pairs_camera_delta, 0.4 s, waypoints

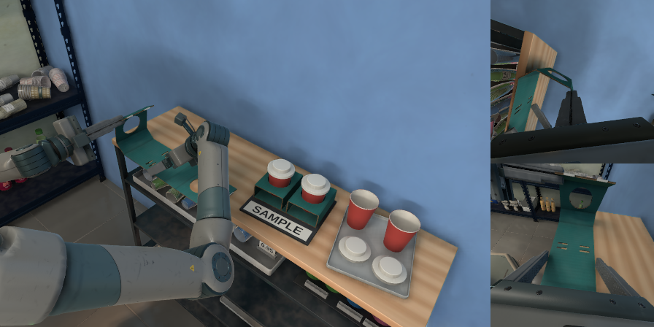R -237 -6 1114, -60 23 77, 62 -46 63, 119. L -374 -127 1071, 62 -46 63, -31 -89 -35, 2. Base. Camera 724, 6 -78 -63

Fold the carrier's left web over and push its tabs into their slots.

R: position x=+1 y=+0 z=+2 rotation rx=-0.1 ry=+0.4 rz=+0.4 grip=-3 | L: position x=+32 y=+34 z=-6 rotation rx=+22.6 ry=-16.2 rz=+23.1 grip=+2 | base forward=+1 left=+0 turn_left=+0.0
